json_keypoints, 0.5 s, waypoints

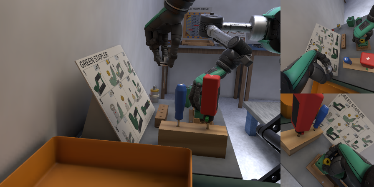R 468 59 889, 0 0 -100, 100 -5 0, 22, tips 15 29 124, 21 64 125, 3 68 125, -13 61 122, -27 63 110. L 643 210 1069, 4 9 -100, -32 95 7, 23, tips 15 -23 124, 24 -60 126, 6 -62 125, -11 -43 56, -22 -42 51. Base. Camera 805 917 1186, -13 -95 -27, -99 13 2
{"right": {"points": [468.6, 59.2, 1008.8, 447.5, 59.9, 888.8, 489.3, 57.9, 888.8], "thumb": [15.2, 29.3, 124.4], "index": [20.9, 64.4, 125.1], "middle": [3.2, 67.9, 125.4], "ring": [-12.6, 60.8, 122.0], "little": [-27.4, 62.5, 109.5]}, "left": {"points": [638.6, 199.1, 1188.2, 636.3, 230.3, 1070.4, 649.9, 189.6, 1067.2], "thumb": [15.0, -23.0, 124.4], "index": [24.4, -60.1, 125.7], "middle": [6.1, -62.1, 124.9], "ring": [-10.5, -42.7, 56.1], "little": [-22.1, -41.9, 51.2]}, "base": [0.0, 0.0, 0.000]}

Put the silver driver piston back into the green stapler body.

{"right": {"points": [468.5, 59.4, 1008.4, 444.1, 60.3, 888.4, 492.8, 57.9, 888.4], "thumb": [14.9, 25.4, 124.6], "index": [21.0, 68.4, 125.1], "middle": [3.2, 71.9, 125.6], "ring": [-12.6, 64.8, 122.0], "little": [-27.4, 66.5, 109.5]}, "left": {"points": [638.7, 199.2, 1188.3, 638.8, 223.2, 1069.9, 647.5, 196.9, 1067.8], "thumb": [16.3, -31.0, 122.5], "index": [22.7, -55.8, 124.4], "middle": [6.1, -59.5, 123.8], "ring": [-10.7, -43.0, 55.7], "little": [-21.4, -41.0, 51.8]}}
